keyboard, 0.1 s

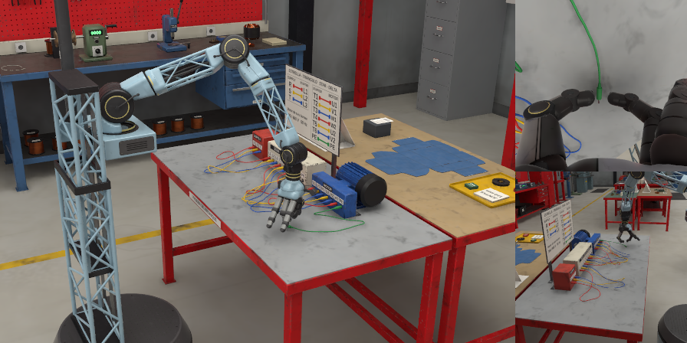R 139 1178 2390, -1 100 -3, -53 -3 -85, 20, tips 0 -23 158, 30 123 159, 0 21 160, -30 125 157. Camera 1222, 0 38 93, 100 0 0

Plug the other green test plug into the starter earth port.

> f10
